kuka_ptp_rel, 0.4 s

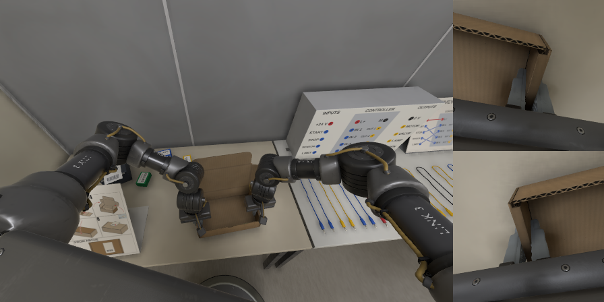R joints 74 1 -117 82 -61 -12 -32, 450 -34 818, 1 0 -100, -40 91 0, 9. L joints 68 27 -114 112 -64 -31 16, 354 191 813, 0 0 -100, -41 91 0, 9. Torso joints 847. Base. Camera 125 18 1542, 65 16 -74, 23 -97 0

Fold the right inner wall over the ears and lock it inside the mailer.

R: PTP_REL {A1 -0.28, A2 4.88, A3 0.97, A4 4.14, A5 -0.37, A6 -1.84, A7 4.88}
R: GRIP(4.5)
L: PTP_REL {A1 0.87, A2 -3.36, A3 0.64, A4 -4.39, A5 0.30, A6 2.70, A7 -7.10}
L: GRIP(4.0)
SET_torso({t1 1.1})
SET_base({forward 0.0, left 0.0, turn_left 0.05})
